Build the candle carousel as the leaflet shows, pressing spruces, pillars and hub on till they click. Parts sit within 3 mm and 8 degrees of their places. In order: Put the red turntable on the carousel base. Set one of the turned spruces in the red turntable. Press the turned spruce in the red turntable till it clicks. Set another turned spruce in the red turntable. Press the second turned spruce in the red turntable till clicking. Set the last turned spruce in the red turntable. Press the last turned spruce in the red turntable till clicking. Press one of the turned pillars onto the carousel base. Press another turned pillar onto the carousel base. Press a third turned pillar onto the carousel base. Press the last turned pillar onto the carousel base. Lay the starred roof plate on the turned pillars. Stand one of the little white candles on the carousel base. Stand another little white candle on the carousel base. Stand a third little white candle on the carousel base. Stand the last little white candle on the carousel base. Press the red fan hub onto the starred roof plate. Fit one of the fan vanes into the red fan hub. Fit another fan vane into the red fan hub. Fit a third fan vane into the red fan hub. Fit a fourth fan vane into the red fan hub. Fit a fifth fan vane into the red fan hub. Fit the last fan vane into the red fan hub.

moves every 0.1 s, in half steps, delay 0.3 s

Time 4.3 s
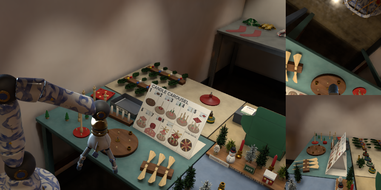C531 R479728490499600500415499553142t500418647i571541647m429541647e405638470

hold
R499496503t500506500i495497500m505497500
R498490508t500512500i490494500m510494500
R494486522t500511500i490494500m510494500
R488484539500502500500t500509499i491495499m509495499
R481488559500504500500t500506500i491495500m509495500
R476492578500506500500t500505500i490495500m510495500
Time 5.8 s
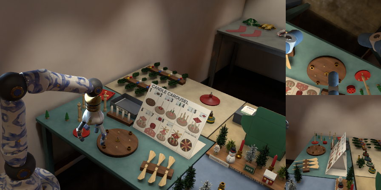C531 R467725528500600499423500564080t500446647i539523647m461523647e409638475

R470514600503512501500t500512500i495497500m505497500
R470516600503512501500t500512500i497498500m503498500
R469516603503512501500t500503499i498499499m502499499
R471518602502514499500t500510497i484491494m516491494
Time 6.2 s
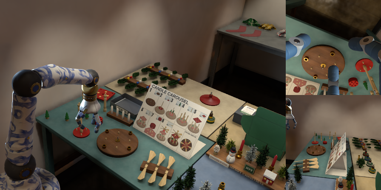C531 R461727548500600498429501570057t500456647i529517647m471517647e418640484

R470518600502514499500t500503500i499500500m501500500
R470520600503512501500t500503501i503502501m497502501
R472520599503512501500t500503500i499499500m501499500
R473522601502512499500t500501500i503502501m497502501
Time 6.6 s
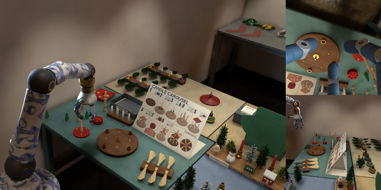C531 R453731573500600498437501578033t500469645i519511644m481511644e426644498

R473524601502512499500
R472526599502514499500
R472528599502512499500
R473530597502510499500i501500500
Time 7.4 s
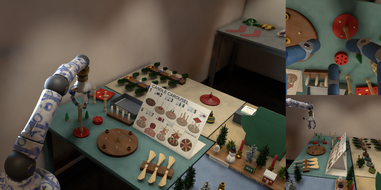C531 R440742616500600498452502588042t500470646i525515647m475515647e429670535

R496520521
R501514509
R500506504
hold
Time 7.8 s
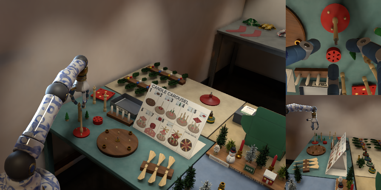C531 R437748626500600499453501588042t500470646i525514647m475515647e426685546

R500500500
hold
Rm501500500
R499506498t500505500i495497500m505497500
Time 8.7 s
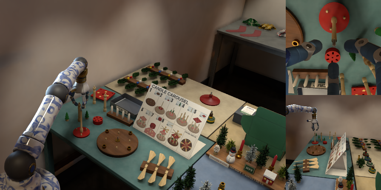C531 R437750627500600499453501588037t500473646i523513647m477513647e426687547

R500534500t500501502
R502526499t500505498i493496497m508496497
R502520499t500514494i482490490m518489490
R500514500t500500501i502501501m498501501
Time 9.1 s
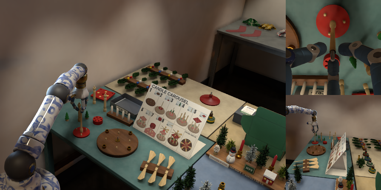C531 R436759627499600499453500588020t500480645i515508645m485509645e427687547

Rt500495503
R499504498t500494503i509505504m491505504
Rt500498501i504502502m496502502
hold
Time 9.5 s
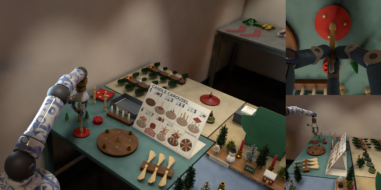C531 R436765627499600500453500588007t500486644i509505643m491505643e427688547

Rt500502500i499500500m501499500
Rt500506499i495497499m506497499
Rt500506499
Rt500506500i495497500m505497500
Rt500504500i496498500m504497500
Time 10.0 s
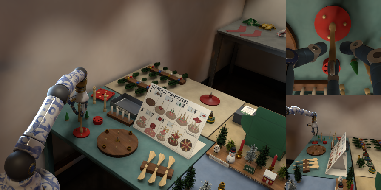C531 R436765627499600500453500588022t500482647i517509647m483509647e427688547

Rt500505500i496498500m504497500
Rt500499500i495497500m501499500
Rt500505497i494496496m507496496
Rt500513492i484491489m517490488
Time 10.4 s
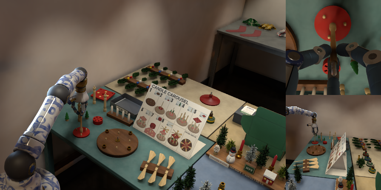C531 R436765627499600500453500588009t500488647i512507647m489507647e427688547

Rt500519489i478488484m524487483
Rt500515492i483491488m519490487
R500494500
R500484500i483490488
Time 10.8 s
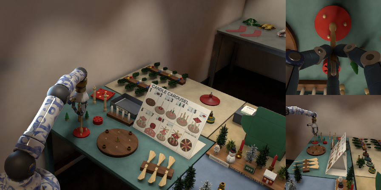C531 R436765627499600500453500588005t500490646i509505646m490505647e427688547

R503472494
R510460485
R521452465
R533450444
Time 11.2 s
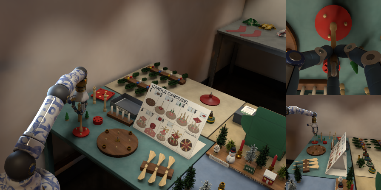C531 R436764627499600500453500588004t500491646i509505646m491505646e427688547

R541452428
R546456420498502501500t500516491i480489486m521488485
R549458416t500518490i478488484m523487483
R551462415t500520488i476486481m525485480
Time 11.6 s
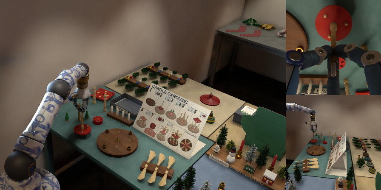C531 R440754620500600500453500588004t500491646i509505646m491505646e430677540

R551468415498502501500t500519488
R551470413
R552474410
R551476413499502498500
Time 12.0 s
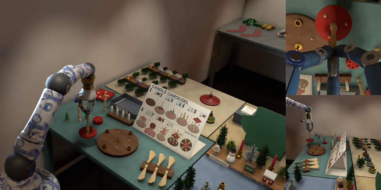C531 R451745602499600500454499589003t500491646i509505646m491505646e433661525

R553480412
R552484410
R549490416498502501500
R546496423
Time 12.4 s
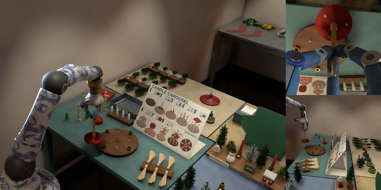C531 R462740583499600501455499589003t500491646i509505646m491505646e434652510

R537504440
R524512458
R516516475
R507514489
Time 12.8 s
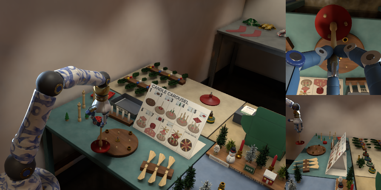C531 R473737564499600501456499590003t500491646i509505646m491505646e433646498

R504508495
R501504497
hold
Ri476487482m526486481
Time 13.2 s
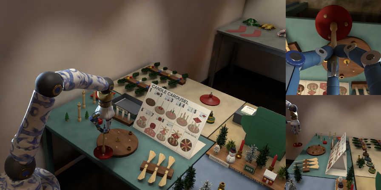C531 R477740558499600500456499590003t500491646i509505646m491505646e433646496

hold
B502502500
B506506499
B513511497
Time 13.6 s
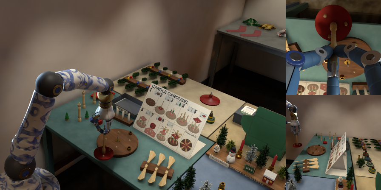C531 R477741557499600500456499590003t500491646i509505646m491505646e433646496

B519517495
B525522494
B530527493
B535531493
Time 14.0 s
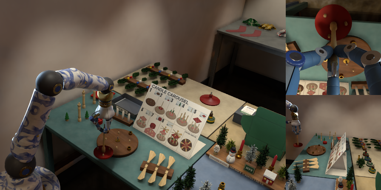C531 R477741560499600500457499590003t500491646i509505646m491505646e433646500

B539535492
B541536491
B543538490
B545540490
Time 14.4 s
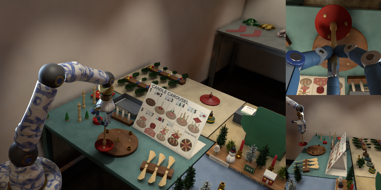C531 R476741576499600500459499591003t500491646i509505646m491505646e431646516

B545540490
B544539490
B543537490
B541536491
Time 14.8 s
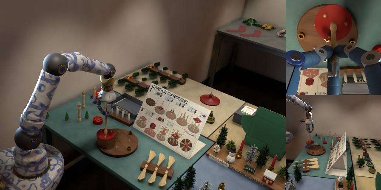C531 R475741599499600500461499592003t500491646i509505646m491505646e428646540

B537533492
B532529493
R500498497 B527524494
B522520495
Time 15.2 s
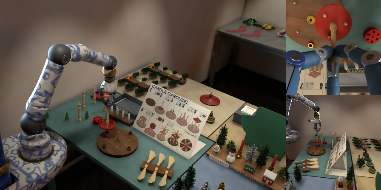C531 R476741622499600500464500593003t500491646i509505646m491505646e427646565

B517515496
B511510498
hold
hold
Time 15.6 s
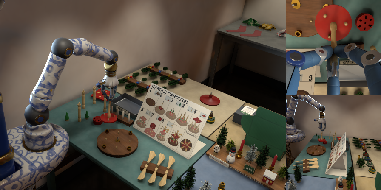C531 R476741637499600500466500594003t500491646i509505646m491505646e426646580

hold
hold
hold
R500492497
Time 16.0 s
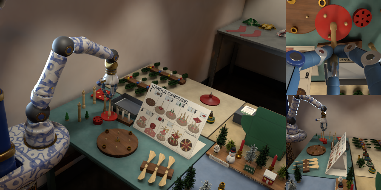C531 R476741640499600500466500594003t500491646i509505646m491505646e426646584

R503484493
R507478485t499518489i475487481m526486480
R514476472
R525480450
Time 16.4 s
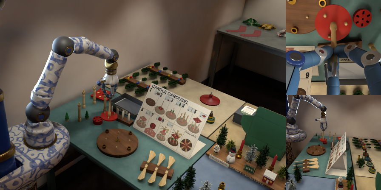C531 R476740640499600500466500594003t500491646i509505646m491505646e426646584

R534488428500502500500
R540502416
R543516412498502501500
R540530419
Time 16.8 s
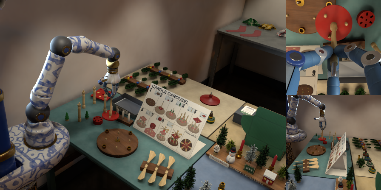C531 R479736633499600500466499594003t500491646i509505646m491505646e424644580

R534538431499502498500
R520542453
R511542475
R506534491
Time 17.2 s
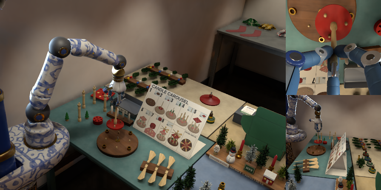C531 R488739615499600501468499595003t500491646i509505646m491505646e425644575

R502522499
R500510500
hold
hold
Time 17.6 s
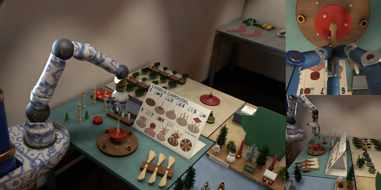C531 R491747608499600500468499595003t500491646i509505646m491505646e429645575

hold
R499506498502500499500
R499512498503500498500
R499512498
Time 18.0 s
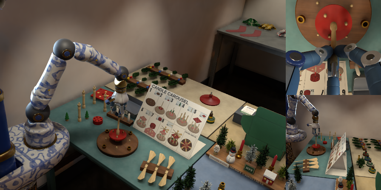C531 R492749608499600500468500595003t500491646i509505646m491505646e429645575

R499512498
R500512500
R500512500
R500514500
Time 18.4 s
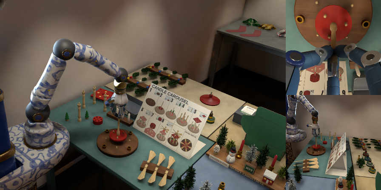C531 R491751608500600502468499595003t500491646i509505646m491505646e429645575

R500516500
R500516500
R500516500
R500514500
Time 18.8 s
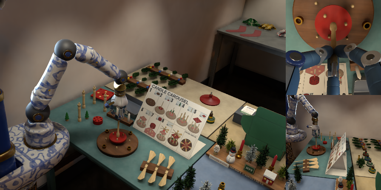C531 R491754608500600502468499595003t500491646i509505646m491505646e431646575

R500510500
hold
hold
R500500500t499514492i481490487m521489486
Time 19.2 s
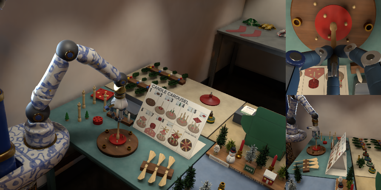C531 R491758608500600502468499595003t500491646i509505646m491505646e432647576

Rt500505498i493496496m508496496
Rt500499500i501500500m499500500
Rt500499500i501500500m499500500
Rt500498499i501501499m499501499
Rt500498499i501501499m499501499
Rt500494500i505503500m495503500
Rt500489501i510506501m490506500
Rt500484501i514508501m487508500
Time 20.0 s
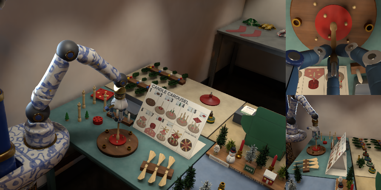C531 R491758608501600502468499595008t500489646i511506646m489506647e433647576

Rt500487500i512507500m489507500
Rt500492500i507504500
hold
hold
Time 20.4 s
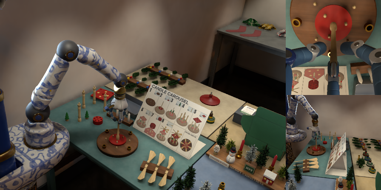C531 R491758608500600502468499595029t500477646i520511646m480511646e433647576

R500492500
R500480500
R500464500
R500452500
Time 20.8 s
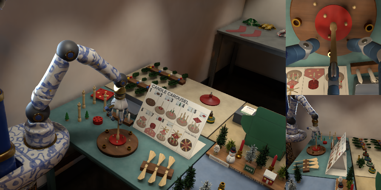C531 R491758608500600502468499595045t500469646i526515646m474516646e433647576

R497448500
R492448503
R475456510501498502500
R457466519
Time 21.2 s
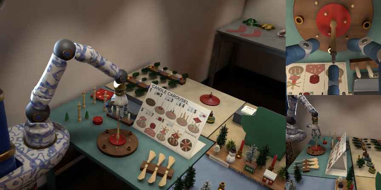C531 R491751608501600502468499595045t500469646i526515646m473516646e429645575

R434480528498496501500
R417492536498492501500
R409500541500490500500
R408508540500488500500
